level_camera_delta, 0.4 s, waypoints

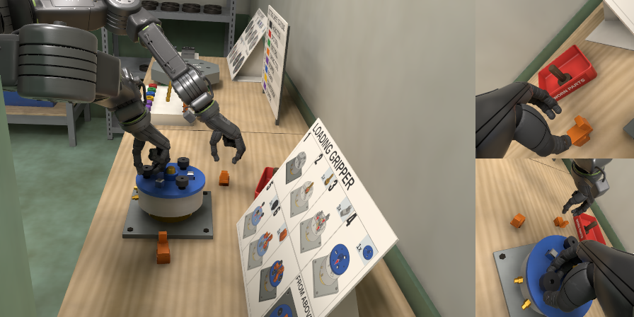R -165 470 909, -15 98 -10, 79 18 58, 21, tips 8 24 104, 20 57 105, 5 56 105, -8 34 50, -18 34 45. L 5 512 1076, 0 100 1, -100 0 2, 32, tips 13 -17 104, 20 -61 105, 6 -62 105, -8 -34 56, -18 -33 50. Base. Camera 1447, 3 43 90, 100 -7 0

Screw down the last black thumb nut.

R500500502500528498488t500500500i500500500m500500500r500500500l500500500 L500500502500500500501t500500500m500500500r500501499l500500499 B500500500
